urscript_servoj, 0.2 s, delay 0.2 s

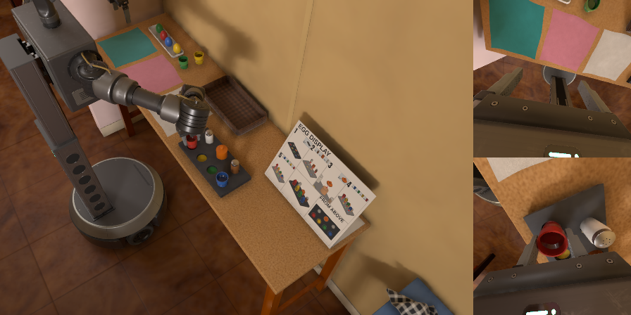R joints 87 64 -120 126 -63 -20 68, 341 -396 62, 0 0 -100, 98 -17 0, 51. L joints 141 27 -124 135 -54 26 -168, 385 201 351, 0 0 -100, 0 -100 0, 110. Torso joints 815. Camera -174 -1389 1486, 35 46 -82, 80 -60 1
servoj([1.5131, 1.1168, -2.1025, 2.2005, -1.0941, -0.3550, 1.1792]) # right
rq_move(136) # right
servoj([2.4533, 0.4741, -2.1642, 2.3505, -0.9438, 0.4591, -2.9248]) # left
rq_move(0) # left
set_torso([0.815])

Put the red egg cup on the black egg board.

servoj([1.4835, 1.1112, -2.1041, 2.1807, -1.0687, -0.3713, 1.1598]) # right
rq_move(143) # right
